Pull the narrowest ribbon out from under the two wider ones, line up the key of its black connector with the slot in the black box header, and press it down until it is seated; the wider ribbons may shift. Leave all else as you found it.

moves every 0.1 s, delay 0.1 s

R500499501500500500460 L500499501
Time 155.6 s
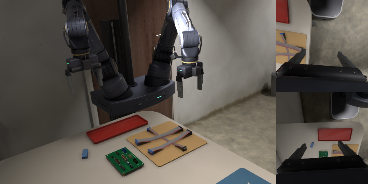C521 R443576476500600500581500559110e426498550 L549598498500600500581500559110e549511571

R505500499500500500460
R513503496500500500460
R526507490
R539512483
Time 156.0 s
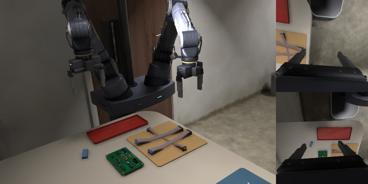C521 R449577473500600500581500559097e426499545 L549598498500600500581500559110e548511571

R549515479500500500460
R554516478499501500460
R554517478499501500471
R554517477
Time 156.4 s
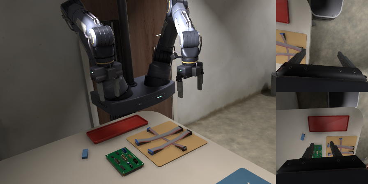C521 R469584464499600500581501558047e429502531 L549598498500600500581500559110e548511571

R556518476
R553519477
R554520477
R554520477499501499500
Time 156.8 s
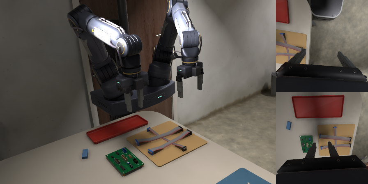C521 R493592453499600500581500558040e441510512 L549598498500600500581500559110e548511571

R553521476
R553523477
R550525478
R547528479
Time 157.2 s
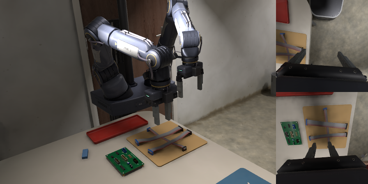C521 R517603443499600500582500557040e459523497 L549598498500600500581500559110e548511572

R537527483
R523522490
R511514495
R503507498500501499500
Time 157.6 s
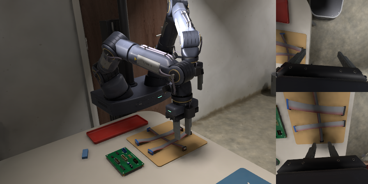C521 R531614437499600500582500558040e475538490 L549598498500600500581500559110e548511572

hold
hold
R500499501
hold
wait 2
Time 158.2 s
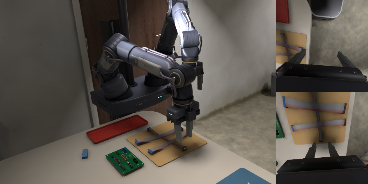C521 R531615436500600500582500557040e476540490 L549598498500600500581500559110e548511572

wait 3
R500498502
hold
R499498502
hold
hold
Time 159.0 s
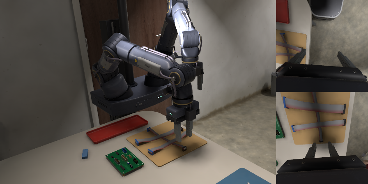C521 R531615436500600500582500557040e476539490 L549598498500600500581500559110e548511572

R500501501500499500487
R500507500
R500513498
R499518498
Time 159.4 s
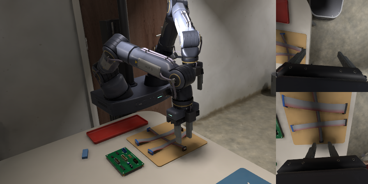C521 R531617436500600500582500558040e476540490 L549598498500600500581500559110e548511572

R499520499
R500514500
R500506501
hold
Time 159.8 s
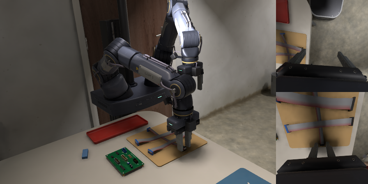C521 R531624435500600500582500558027e477544488 L549598498500600500581500559110e548511572

hold
hold
R500499501500500500473
hold
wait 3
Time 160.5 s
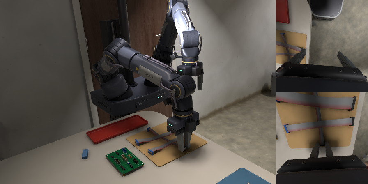C521 R531625435500600500582500558016e477544488 L549598498500600500581500559110e548511572

hold
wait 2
R500494502
R500487502
R500477502
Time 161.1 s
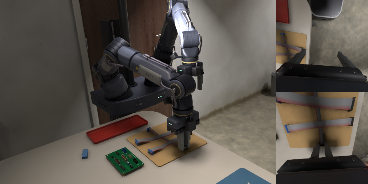C521 R531623435500600500582500558016e477544488 L549598498500600500581500559110e548511572

R499469502e497492503
R498463503e496490504
R497459503
R497458505
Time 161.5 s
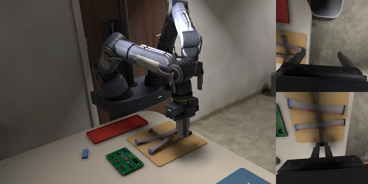C521 R531609436500600500582499557016e475539490 L549598498500600500581500559110e548511572

R497457506
R496457508
R494459509
R493460510
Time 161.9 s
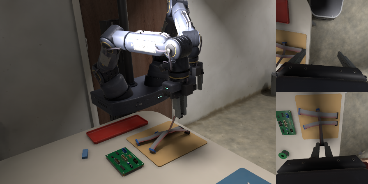C521 R529591438500600500582500557016e474532494 L549598498500600500581500559110e548511572

R493461511
R493462512
R493466512
R494476509
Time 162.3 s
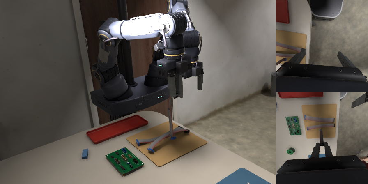C521 R526574443501600500582499557016e472525498 L549598498500600500581500559110e548511572

R497488505
R499495503
hold
hold
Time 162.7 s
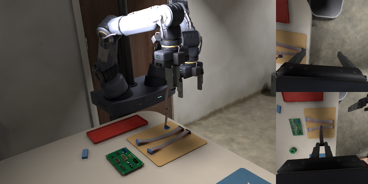C521 R525569444500600500582499557016e471523500 L549598498500600500581500559110e548511572

hold
hold
hold
hold
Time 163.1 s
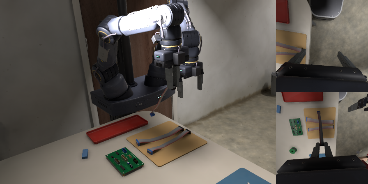C521 R525569444500600500582499557016e471523500 L549598498500600500581500559110e548511572

hold
hold
hold
hold
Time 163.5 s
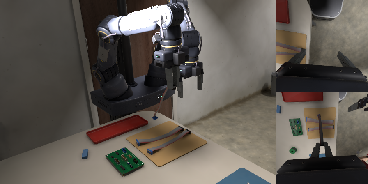C521 R525569444500600500582499557016e471523500 L549598498500600500581500559110e548511572

hold
hold
hold
hold
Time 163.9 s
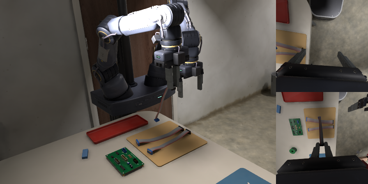C521 R525569444500600500582499557016e471523500 L549598498500600500581500559110e548511572

hold
hold
R495499498499495500500
R488499494499490500500
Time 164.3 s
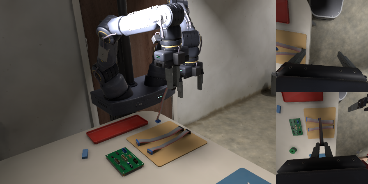C521 R524569444500600500581500558016e471523500 L549598498500600500581500559110e548511572

R478500488498482500500
R469500482497475500500
R464500479497471500500
R462501478498468501500
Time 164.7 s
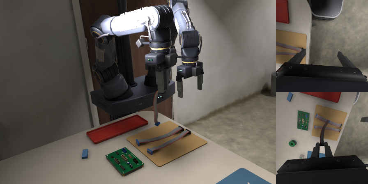C521 R511570436501600497554502584016e462522499 L549598498500600500581500559110e548511572

R463502479498468502500
R463503479497468501500
R464503479497469501500
R464504479497468502500
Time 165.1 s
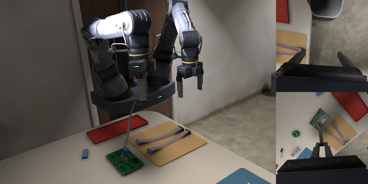C521 R495571426501600494509506599016e454524496 L549598498500600500581500559110e548511572

R464506479498467502500
R466508481498468502500e484513489
R471512484498470502500
R477517488500473502500
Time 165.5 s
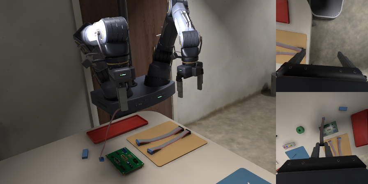C521 R480576417501600493461507592016e447529492 L549598498500600500581500559110e548511572

R491522497502483502500
R506529505503492502500
R516539511504497501500
R519548514504499500500
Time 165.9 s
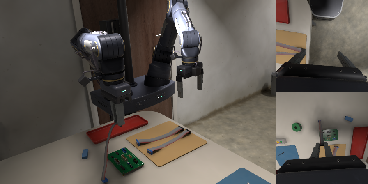C521 R480587417500600497446503584016e446532490 L549598498500600500581500559110e548511572

R517553513502500500500
R514553510
R509543506
R504532503
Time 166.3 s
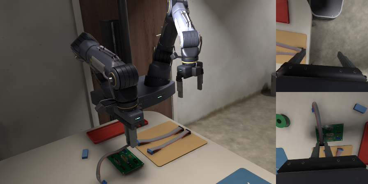C521 R487612421500600500446500584016e446537487 L549598498500600500581500559110e548511572

R501517501
R501508501500500500500
R500501501
R500499501
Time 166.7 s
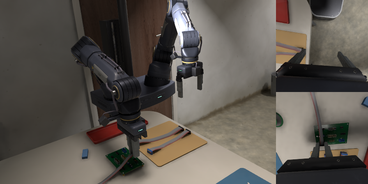C521 R487618421500600500446500584016e446539486 L549598498500600500581500559110e548511572

hold
hold
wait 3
R500502502
R500506503501500500500
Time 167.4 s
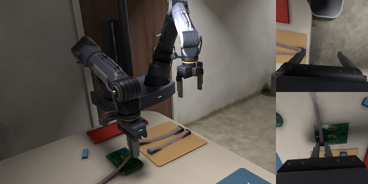C521 R487618421500600500446500584016e446539486 L549598498500600500581500559110e548511572

R500506503
R501504502
hold
hold
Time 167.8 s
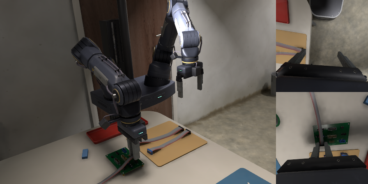C521 R487620422500600501446499584016e446540485 L549598498500600500581500559110e548511572

R500499501
hold
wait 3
R500501502
R500505502500501500500
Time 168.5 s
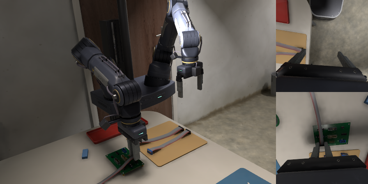C521 R487621422500600501446499584016e446540485 L549598498500600500581500559110e548511572

R500507501
R500508501
R500509501
hold
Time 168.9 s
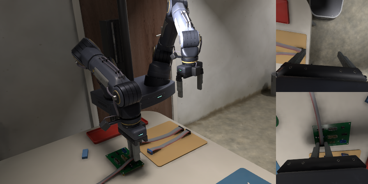C521 R487622422500600500446500584016e446541485 L549598498500600500581500559110e548511571

hold
R499508502
hold
hold
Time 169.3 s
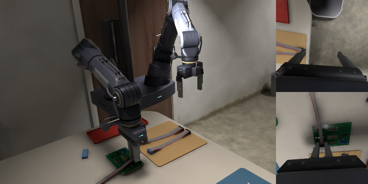C521 R487623422500600500446500584016e446541485 L549598498500600500581500559110e548511571

R500507502
hold
R500508502
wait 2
R500500501500500500500
hold
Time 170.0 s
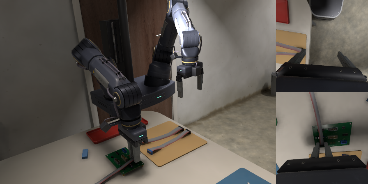C521 R487623422500600500446500584016e446541484 L549598498500600500581500559110e548511571

R500498502
R500497502 L500499502
R500496502
hold
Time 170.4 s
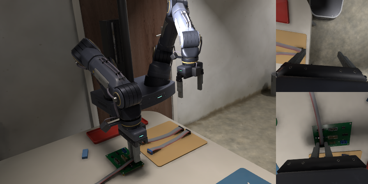C521 R487623422500600500446500584016e446541485 L549598498500600500581500559110e548511572

hold
R500498502
hold
hold
hold
R500499501
hold
hold
hold
R500499502500500500518
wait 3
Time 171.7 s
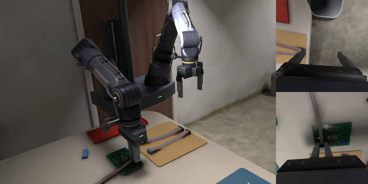C521 R487623422500600500446500584016e446541485 L549598498500600500581500559110e548511572

hold
hold
R500497501
R500491501
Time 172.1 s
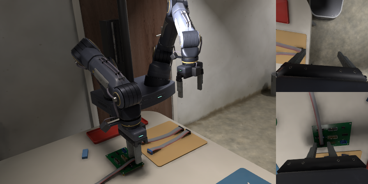C521 R487623422500600500446500584034e446541485 L549598498500600500581500559110e548511572

R500482503
R498471508
R497464513
R496465518
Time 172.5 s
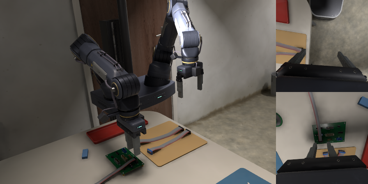C521 R487613424500600500446500584034e445537487 L549598498500600500581500559110e548511572

R496473519
R496483514
R498493507
R500497503
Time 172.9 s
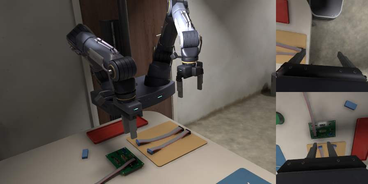C521 R485604430500600500446500584034e442528493 L549598498500600500581500559110e548511572

hold
hold
hold
hold
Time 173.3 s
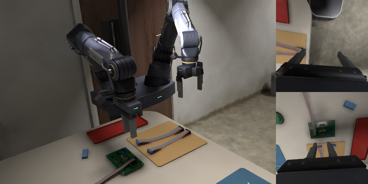C521 R485603430500600500446500584034e442527493 L549598498500600500581500559110e548511572

hold
hold
hold
hold
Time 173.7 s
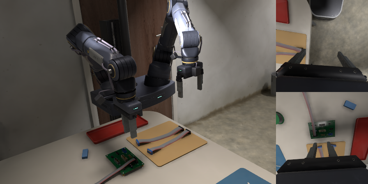C521 R485603430500600501446500584034e442528493 L549598498500600500581500559110e548511572

done
